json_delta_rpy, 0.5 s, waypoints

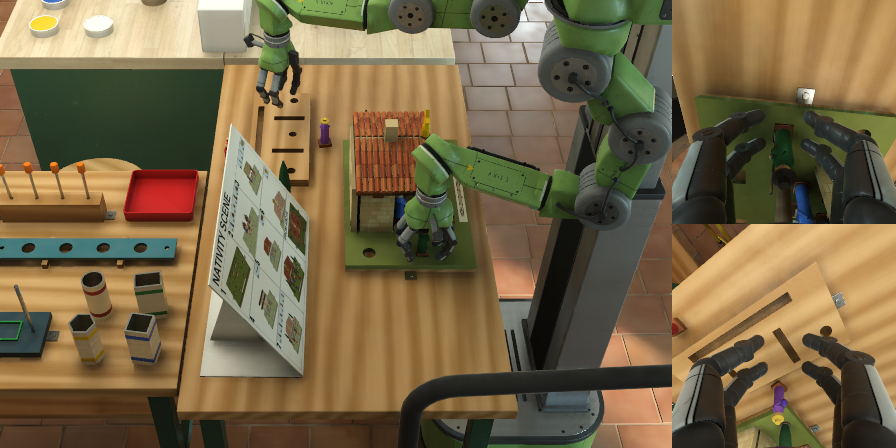R 594 -326 91, 0 -1 -100, -50 -86 1, 42, tips 18 -29 147, 18 29 147, -18 29 147, -18 -28 146. L 282 135 45, 2 -2 -100, 100 9 2, 42, tips 19 29 146, 18 -29 147, -18 -29 146, -18 29 146. Base. Camera 476 1376 1383, -1 -70 -71, -100 0 1

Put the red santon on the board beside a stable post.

{"right": {"position": {"x": 0.2, "y": -0.2, "z": -0.2}, "thumb": {"thumb_x": -0.1, "thumb_y": 0.6, "thumb_z": 0.0}, "index": {"index_x": 0.0, "index_y": 0.1, "index_z": 0.0}, "middle": {"middle_x": 0.0, "middle_y": -0.5, "middle_z": 0.1}, "ring": {"ring_x": 0.0, "ring_y": -0.3, "ring_z": 0.1}}, "left": {"position": {"x": 1.3, "y": -0.6, "z": 59.5}, "rotation": {"roll": 0.2, "pitch": 0.0, "yaw": 0.0}, "thumb": {"thumb_x": 0.0, "thumb_y": -0.3, "thumb_z": 0.0}, "index": {"index_x": 0.0, "index_y": 1.4, "index_z": 0.0}, "middle": {"middle_x": 0.0, "middle_y": 1.2, "middle_z": 0.1}, "ring": {"ring_x": 0.0, "ring_y": -1.4, "ring_z": 0.0}}}
